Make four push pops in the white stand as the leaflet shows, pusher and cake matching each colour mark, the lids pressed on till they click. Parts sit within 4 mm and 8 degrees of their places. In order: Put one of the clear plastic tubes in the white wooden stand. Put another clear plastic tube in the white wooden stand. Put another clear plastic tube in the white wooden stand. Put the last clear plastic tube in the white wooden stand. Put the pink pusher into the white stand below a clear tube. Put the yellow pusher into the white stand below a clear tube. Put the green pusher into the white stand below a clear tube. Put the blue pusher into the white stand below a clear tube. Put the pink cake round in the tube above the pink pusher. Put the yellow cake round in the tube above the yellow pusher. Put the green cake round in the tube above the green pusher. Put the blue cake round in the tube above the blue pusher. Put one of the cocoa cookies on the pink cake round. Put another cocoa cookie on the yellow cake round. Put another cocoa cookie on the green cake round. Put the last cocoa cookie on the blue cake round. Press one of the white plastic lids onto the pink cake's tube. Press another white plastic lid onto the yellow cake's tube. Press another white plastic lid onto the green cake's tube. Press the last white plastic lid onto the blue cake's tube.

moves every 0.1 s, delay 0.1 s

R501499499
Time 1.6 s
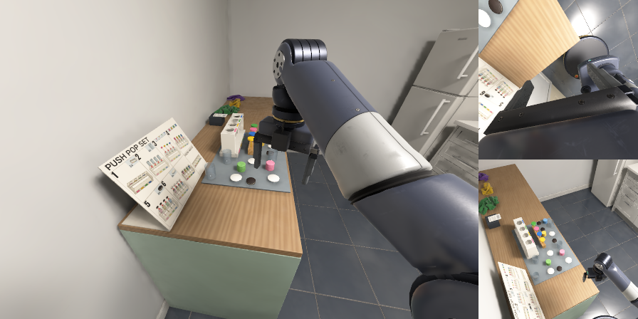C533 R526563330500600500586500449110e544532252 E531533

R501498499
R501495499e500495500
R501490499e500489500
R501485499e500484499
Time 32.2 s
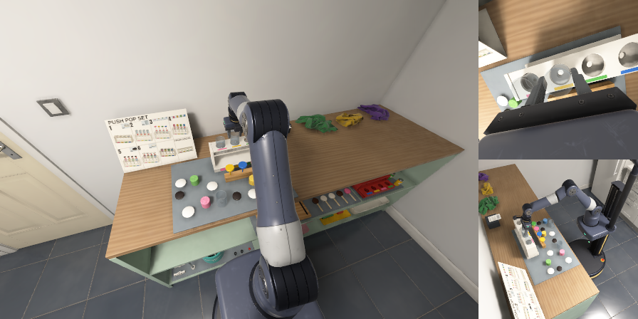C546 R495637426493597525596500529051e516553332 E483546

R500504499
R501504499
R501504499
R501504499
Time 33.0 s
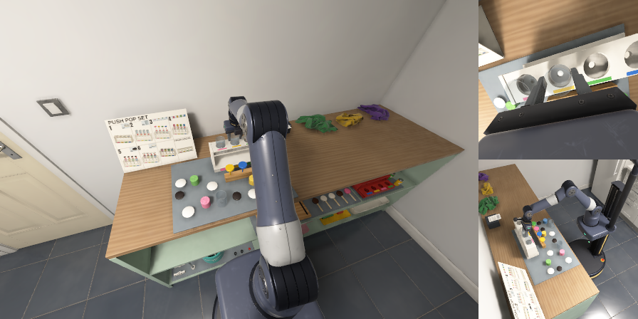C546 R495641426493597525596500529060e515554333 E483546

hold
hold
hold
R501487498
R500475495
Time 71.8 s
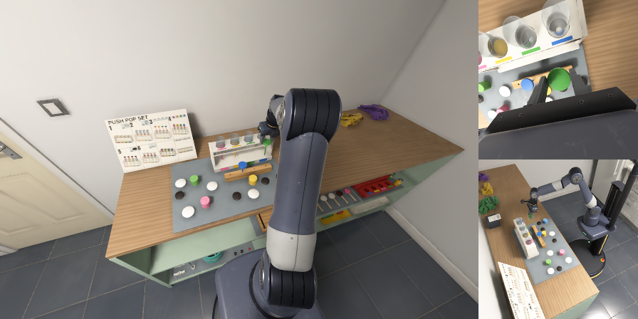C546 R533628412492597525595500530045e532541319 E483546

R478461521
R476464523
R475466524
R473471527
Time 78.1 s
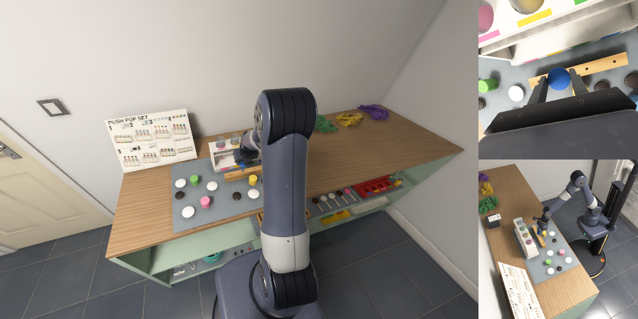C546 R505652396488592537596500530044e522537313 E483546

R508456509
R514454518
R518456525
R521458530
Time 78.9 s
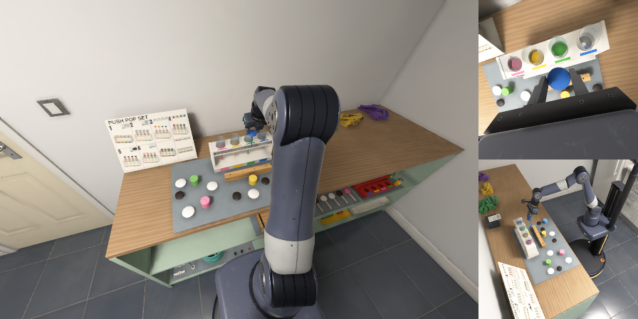C546 R519616417488592537596500530044e528538315 E483546

R527473539
R526481538
R521499531
R515518522
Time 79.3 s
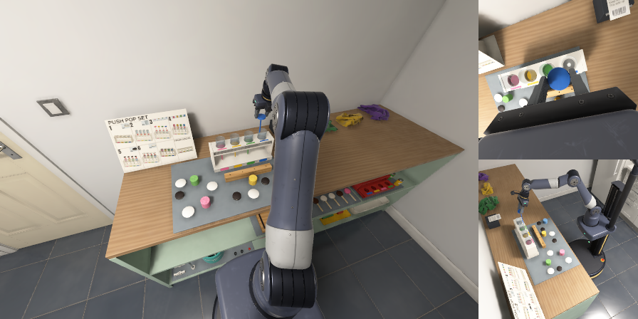C546 R530607433488592537596500530044e532548328 E483546

R507530511
R502534502
R500528499
R500520499
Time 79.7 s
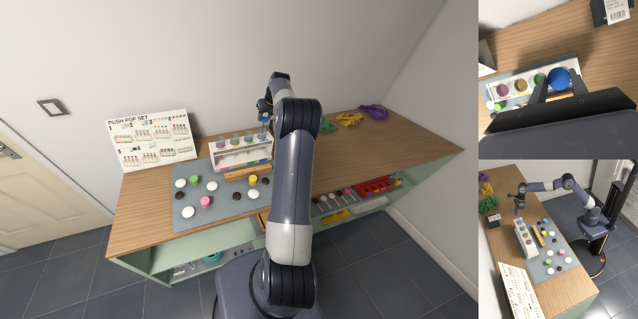C546 R533620437488592537596500530044e533552332 E483546

R500510499
R500503498
hold
hold
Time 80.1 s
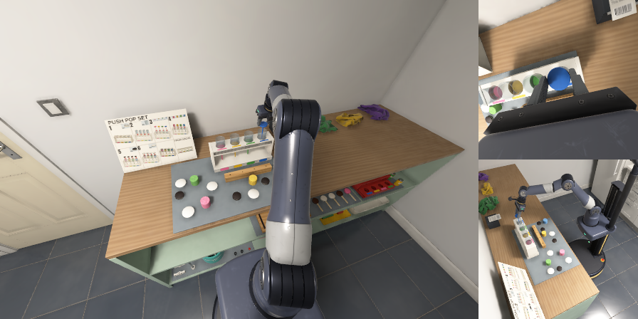C546 R533625437488592537596500529044e533552333 E483546

R500505500
R500511500
R500514499
R501514499
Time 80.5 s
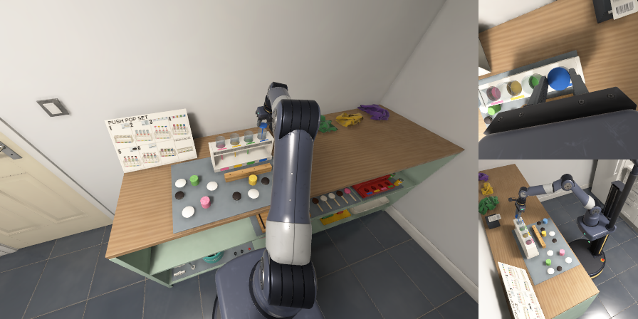C546 R533628438488592537596500529044e533553334 E483546

R501513499
R500512499501500500515
R500507499
R500501499500500500500
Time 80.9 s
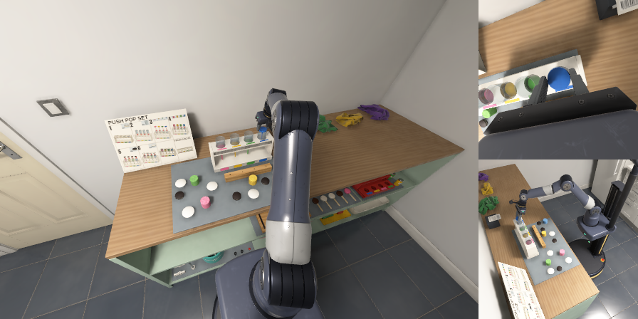C546 R533634438488592538596500530054e533554335 E483546

hold
hold
hold
R495494492
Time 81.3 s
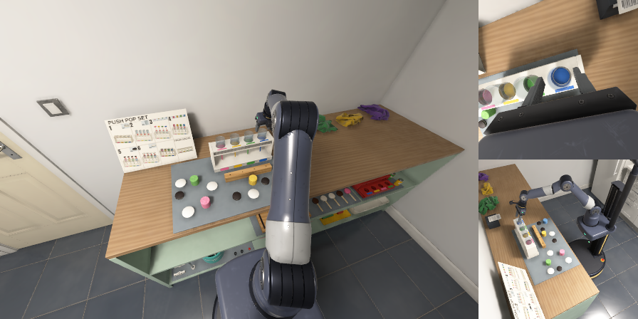C546 R533634438488592538596500529059e533554335 E483546

R488489484
R478492472499500500500
R470500463
R466505459499500499500
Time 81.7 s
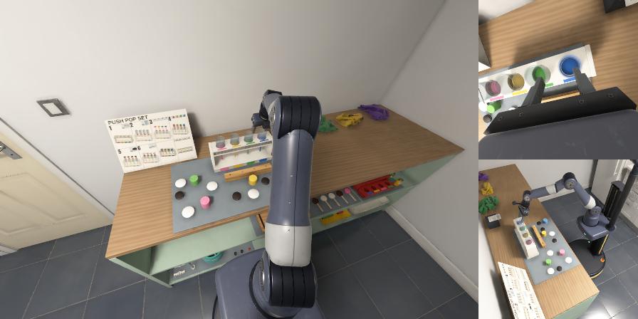C546 R524632427488592537596500529059e529546326 E483546

R466507459498500499500
R467510459
R468511460498500500500
R468511460497500500500
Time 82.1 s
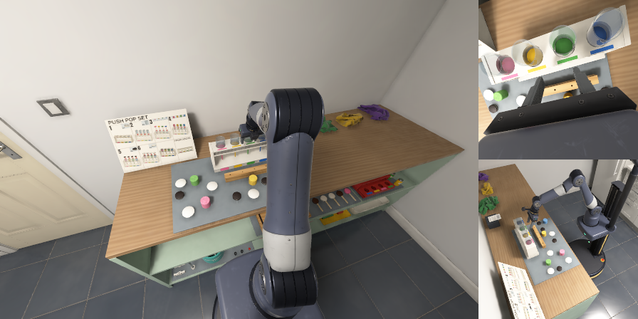C546 R509636410490593535596500529059e523539316 E483546

R467512460497500500500
R468513461498500499500
R468514461498500499500
R468515461497500500500
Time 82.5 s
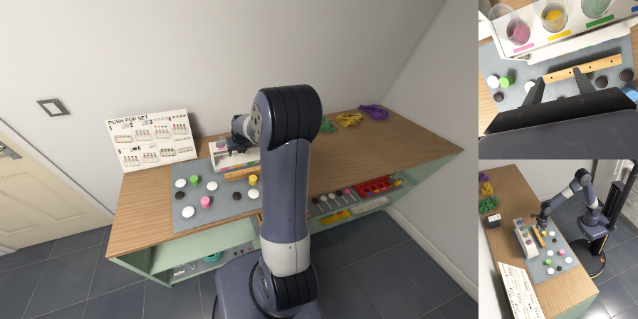C546 R495642392491594532596499529059e518535308 E483546

R468515461497500500500
R468516460497500500500
R468516460
R469517462498500500500
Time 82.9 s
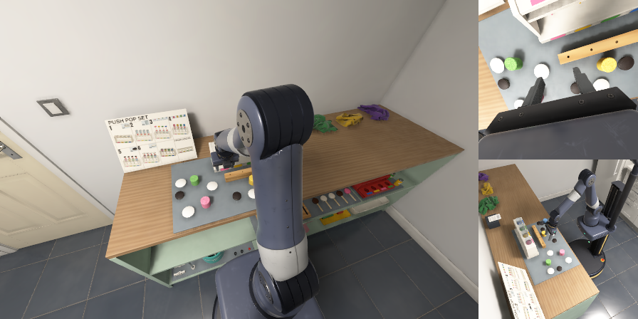C546 R480649375491595529596500529059e512534303 E483546

R468519462498499500500
R469521463498499500500
R470522463498500500500
R474523468498500500500
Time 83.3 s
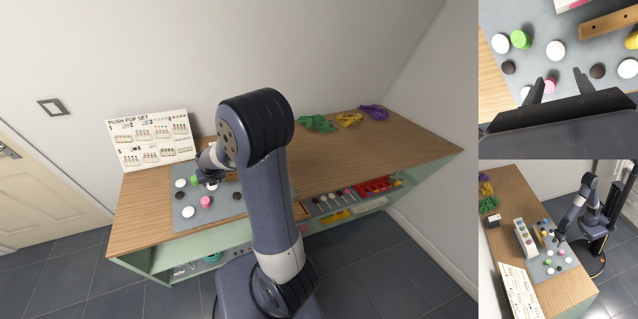C546 R466658359492596526596500529059e503535301 E483546

R480524475
R489522485
R496517494
R500509499
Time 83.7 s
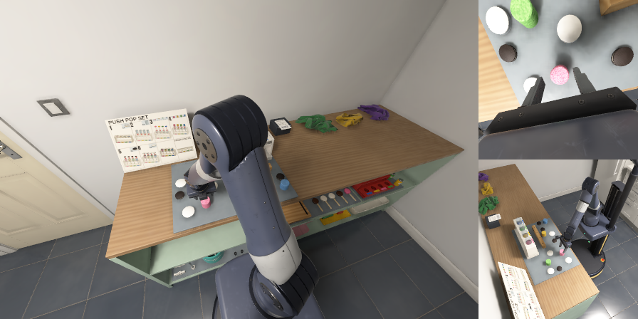C546 R461667352492596525596500529059e496539304 E483546

hold
hold
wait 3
R501500501
hold
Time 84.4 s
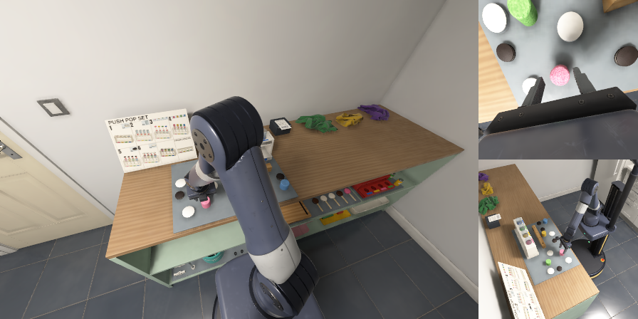C546 R461668352492596525596500530059e496539304 E483546

hold
hold
R501507500
R501515500
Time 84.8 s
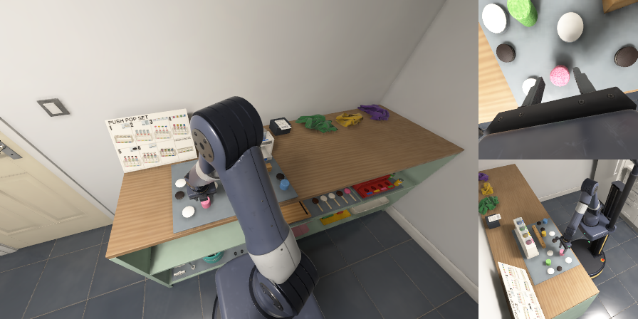C546 R460669353492596525596500530059e495540305 E483546

R501517500
R501513500
R501507499
hold
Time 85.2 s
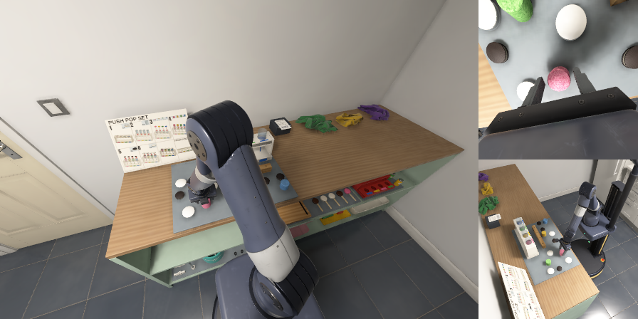C546 R461675352492596525596500530059e492543309 E483546

hold
R501499500500500500478
hold
hold
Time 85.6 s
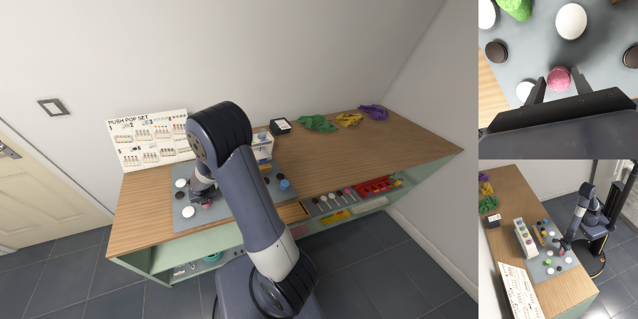C546 R461675352492596525596500530044e492543309 E483546

hold
hold
hold
hold
R502488500
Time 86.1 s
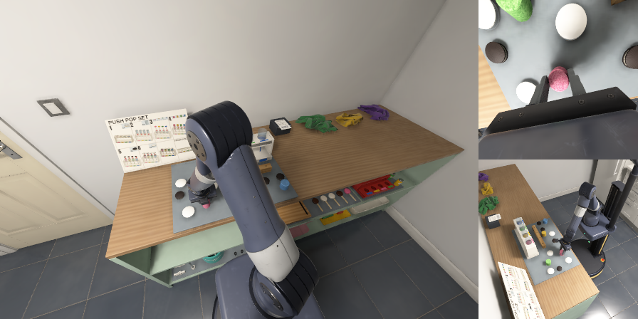C546 R461675352492596525596500530039e492543309 E483546

R502475503
R504463510
R505457518
R507457526
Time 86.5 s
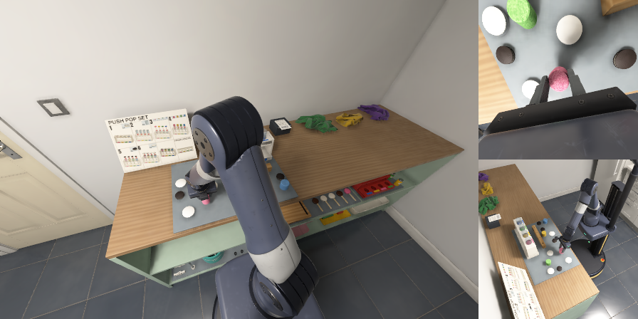C546 R462663356492596525596500530039e500537303 E483546

R508459532
R509461535
R510465536
R510467539
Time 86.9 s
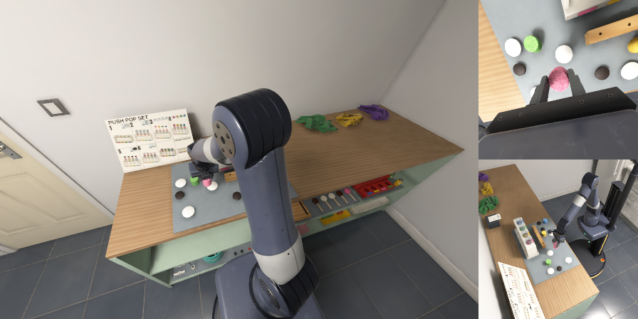C546 R465646370492597525596500530039e507535302 E483546

R510468540
R510470542
R511472542
R511473543
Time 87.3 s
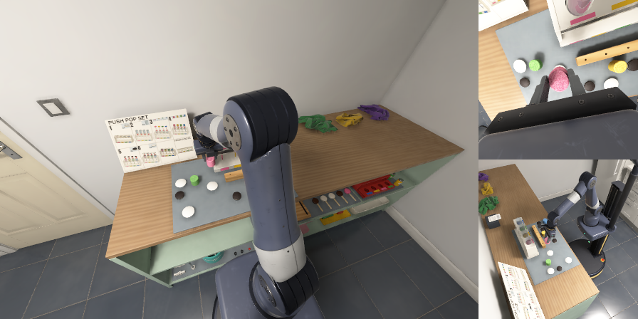C546 R469633388492597525596500530039e509537308 E483546

R511475544
R511478545
R512482546
R511491542
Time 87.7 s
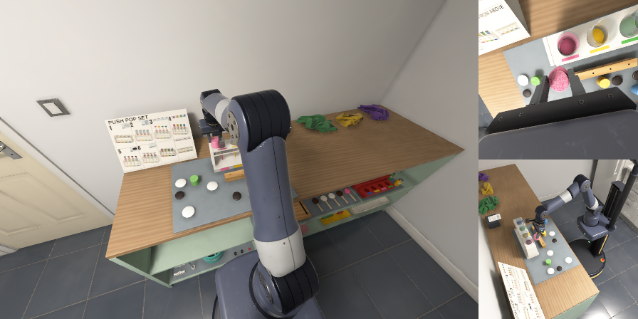C546 R473622408492597525596500529039e509543319 E483546

R509500535
R505508520
R502512506
R501508499
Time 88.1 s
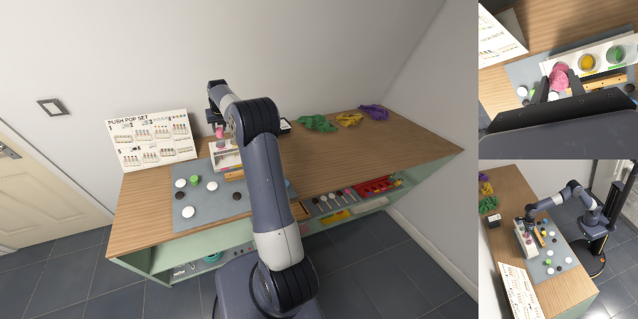C546 R476624420492597524596500529039e508550327 E483546

hold
hold
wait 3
R500499498
hold
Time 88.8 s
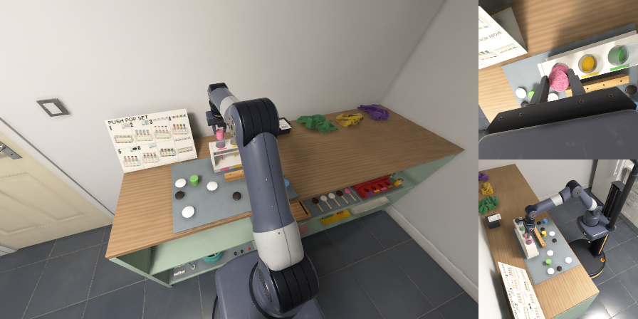C546 R476625420492597525596500529039e508550327 E483546

hold
R501499499
hold
R501500499
R501505500
R501510500
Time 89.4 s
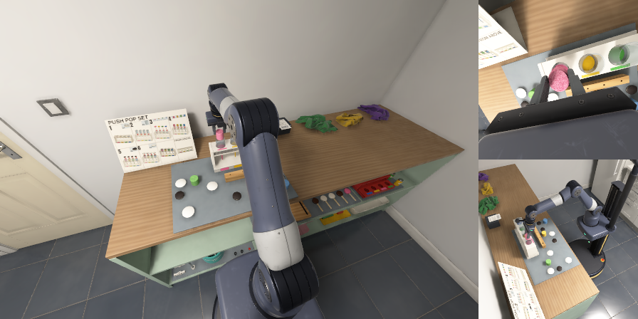C546 R476626420492596525596500529039e508550327 E483546

R501512500
R501513499
R500512499
R500510499500500500521
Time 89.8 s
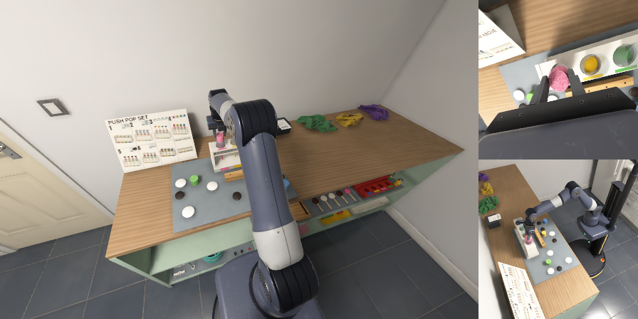C546 R476632420492597525596500529039e508551328 E483546

R501506499
hold
hold
hold
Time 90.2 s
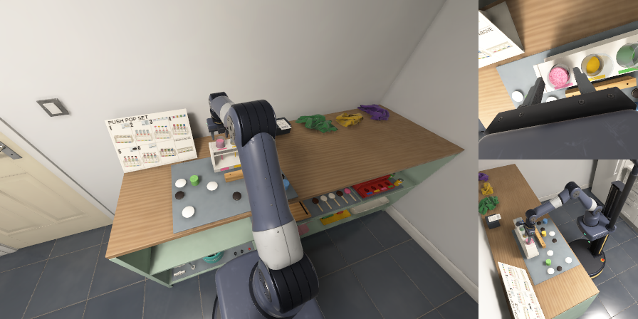C546 R476634420492597525596500529060e507552329 E483546

hold
R504489496
R510481491
R523488481
R534502473
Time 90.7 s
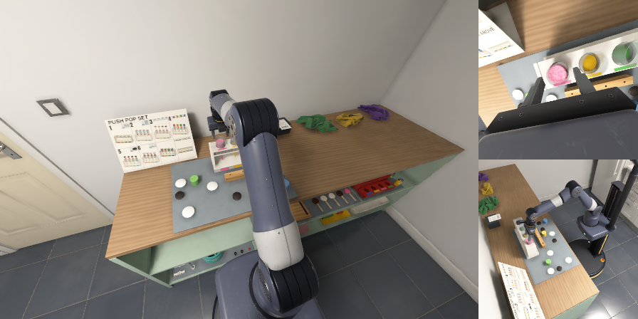C546 R479629418492596525596500530060e511547324 E483546

R539513469
R538520470
R537525471
R535527472
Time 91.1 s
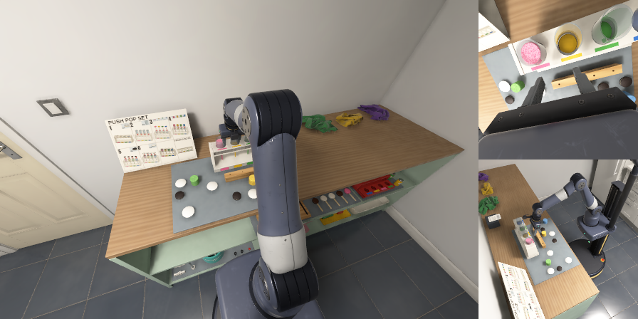C546 R495636405492596525596500530060e518540316 E483546

R534529473
R533531474
R532534475
R530535476
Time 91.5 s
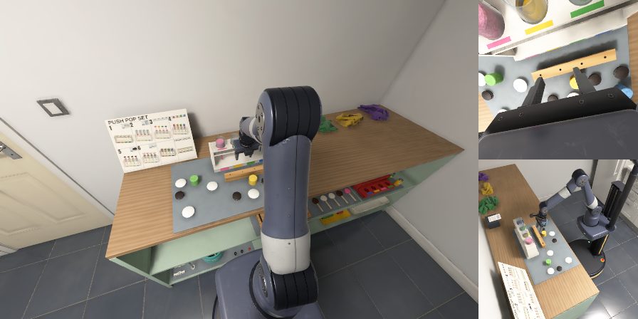C546 R510650393492596525596501530060e523538315 E483546

R524535480
R518533485
R510526492
R504519497
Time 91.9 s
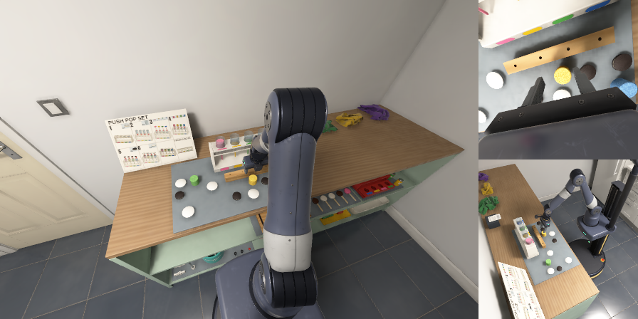C546 R519665385492597525596501530060e526541320 E483546

R501509499
hold
hold
R500500500
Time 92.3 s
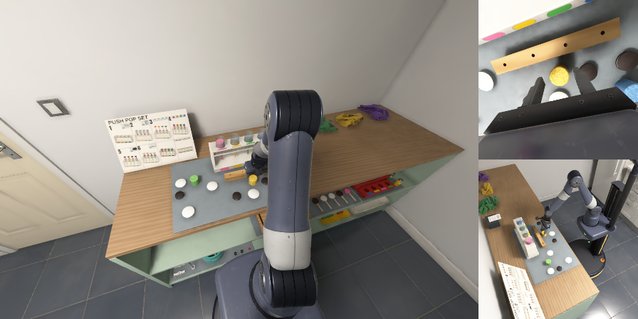C546 R519668385492597525596500530060e526542321 E483546

R500501500
R500508500
R500514500
R500516500
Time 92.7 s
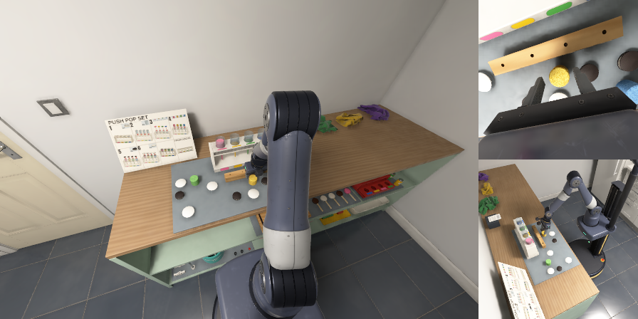C546 R519672385492597525596500529060e526544324 E483546

R500513499
R501507499
R501502499
hold
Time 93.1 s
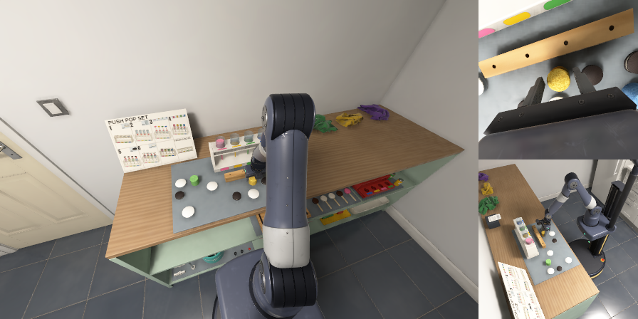C546 R519675385492597525596500530060e526546327 E483546

R500499499500500500478
hold
hold
hold
hold
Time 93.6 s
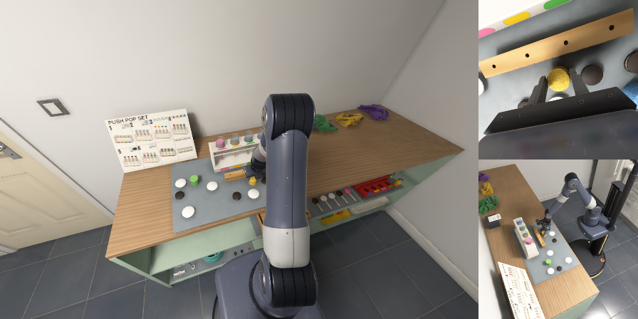C546 R519675385492597525596500530043e526546326 E483546

hold
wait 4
R500500500
hold
hold
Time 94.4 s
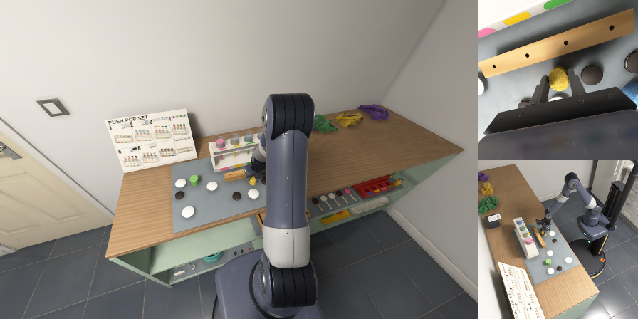C546 R519675385492597525596500530039e526546326 E483546

R500489500
R500476501
R499463502
R497454504
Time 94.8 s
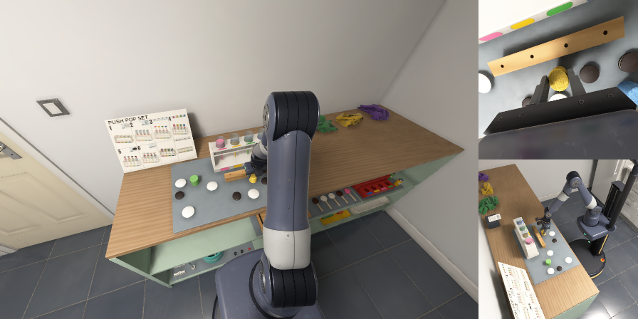C546 R519666386492597525596500530039e526542320 E483546

R494451509
R491451513
R489455518
R487457522
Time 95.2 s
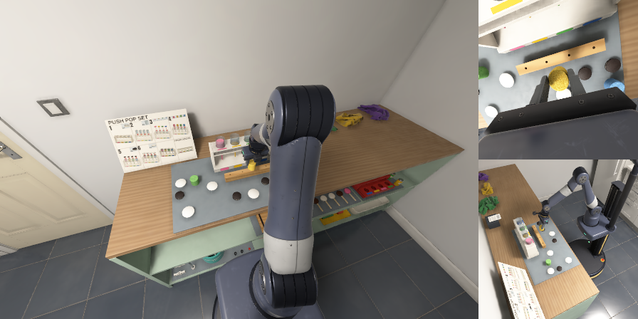C546 R515645392492597525596500529039e525536311 E483546

R484460526
R482462529
R480468532
R478471535
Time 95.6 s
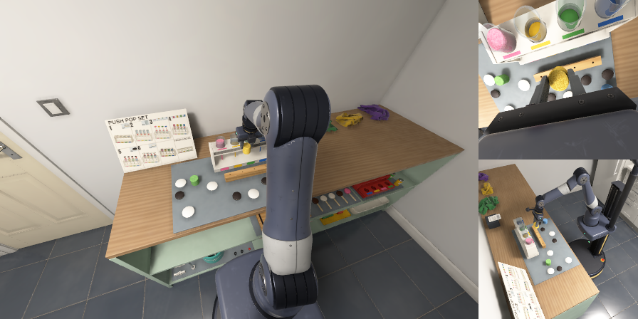C546 R507629405492597525596500529039e522538314 E483546

R477476538
R478482538
R479492535
R482500530
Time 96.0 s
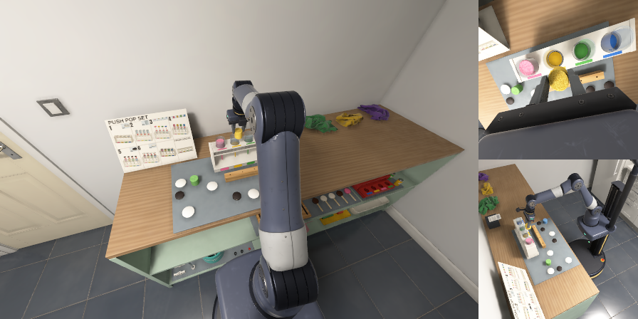C546 R498622421492597524596500529039e518546325 E483546

R489508517
R497512505
R501508499
hold
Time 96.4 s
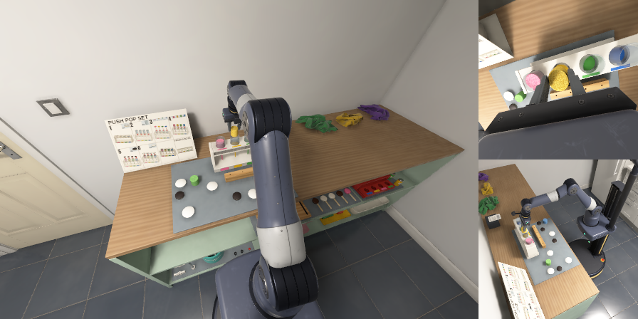C546 R495626426492597525596500529039e516551330 E483546

R501499499
hold
R501500499
R501504499
R501509499
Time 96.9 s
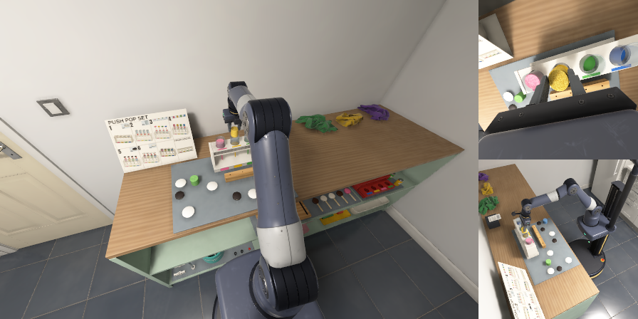C546 R495627426492597525596500529039e516551330 E483546

R501512499
R501513499
R501512499
R501510499500500500521
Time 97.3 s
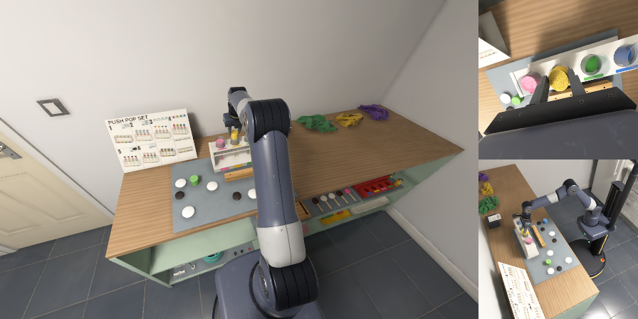C546 R495632426492597525596500529039e516552331 E483546

R501506498
hold
hold
hold
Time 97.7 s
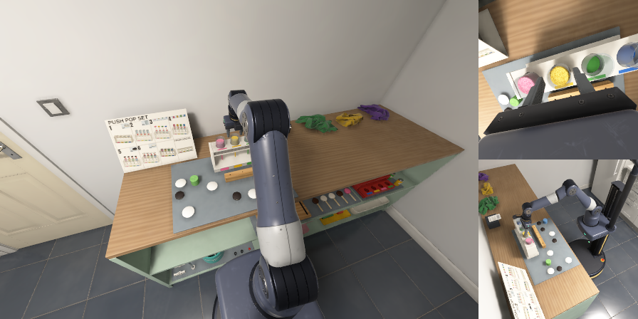C546 R495634426492597525596500529060e516552332 E483546

hold
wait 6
R498489497
R493479493
R481478483
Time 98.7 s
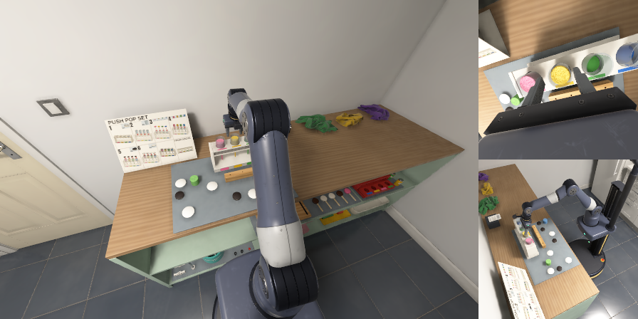C546 R493630425492597525596500529060e515551330 E483546

R470485475
R463493470
R462501469
R462508470
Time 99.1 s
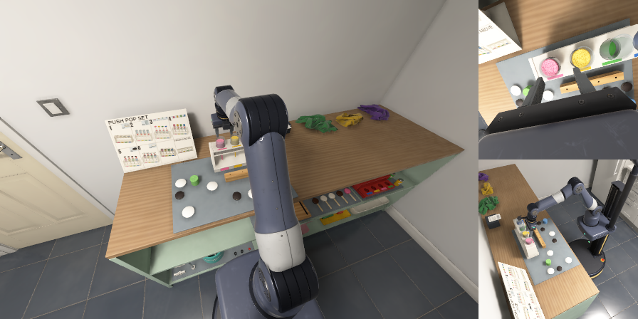C546 R478627413492597525596500529060e510545322 E483546

R462512470
R463516470
R464518471
R466521473
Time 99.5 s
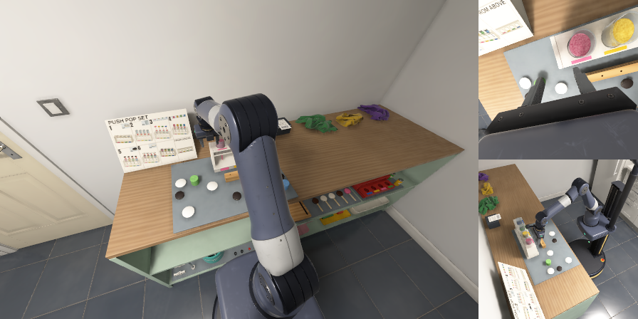C546 R462633401493597525596500529060e503544317 E483546

R468525474
R470529476
R472534477
R476538481
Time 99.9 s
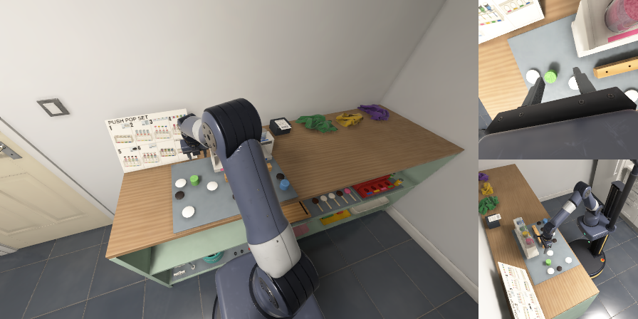C546 R448647390493597525596500529060e495546316 E483546

R482540485
R488539489
R493534494
R498527497
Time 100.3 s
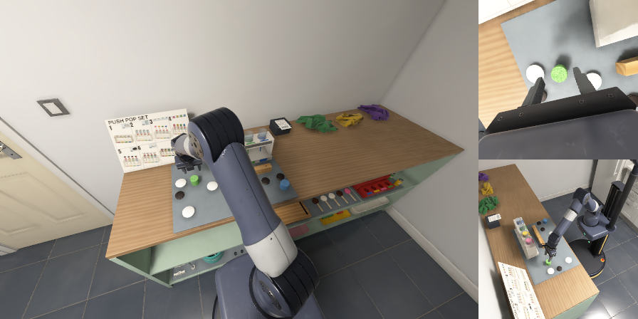C546 R441664385493597525596500529060e487553319 E483546

R500517499
R501508499
hold
hold
